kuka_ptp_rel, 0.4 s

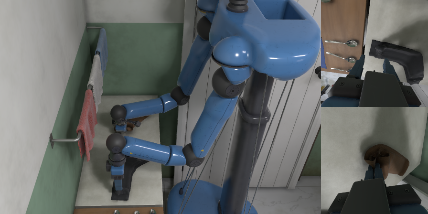R joints -20 14 80 -27 -106 22, 483 -172 807, -5 -49 -87, -10 -86 50, 7. L joints 5 10 105 0 -114 -5, 480 248 884, 0 0 -100, 0 -100 0, 55. Torso joints 698. Base. Camera 364 1187 2014, -4 -79 -62, -100 4 2

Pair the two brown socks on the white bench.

R: PTP_REL {A1 2.52, A2 -0.09, A3 5.09, A4 9.43, A5 -0.50, A6 0.61}
R: GRIP(6.2)
